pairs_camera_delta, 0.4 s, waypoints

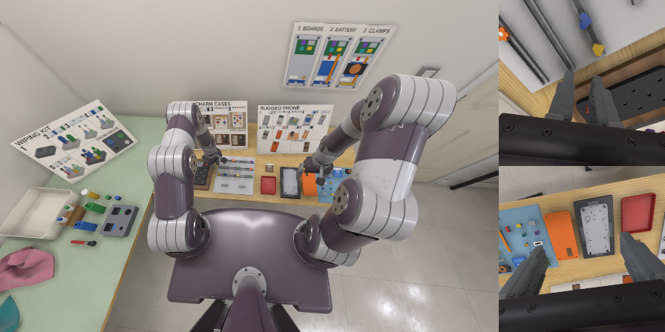R 264 44 725, 0 49 87, -100 -5 3, 94. L -198 -6 965, -1 48 88, -69 63 -35, 23. Base. Camera 1706, 0 -48 -88

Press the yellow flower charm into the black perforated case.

R: position x=+0 y=+0 z=+0 | L: position x=+51 y=+18 z=-9 rotation rx=-0.1 ry=+12.7 rz=+22.7
